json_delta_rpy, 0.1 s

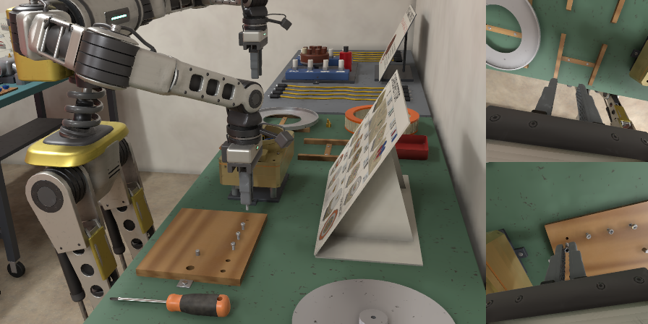R 444 -186 68, 0 0 -100, 1 -100 0, 8. L 355 323 213, 0 0 -100, 1 -100 0, 32. Base. Camera 693 -1163 529, -24 90 -36, 97 24 -4

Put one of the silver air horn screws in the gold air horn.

{"right": {"position": {"x": 0.4, "y": 2.9, "z": 21.7}, "grip": 0.05}}
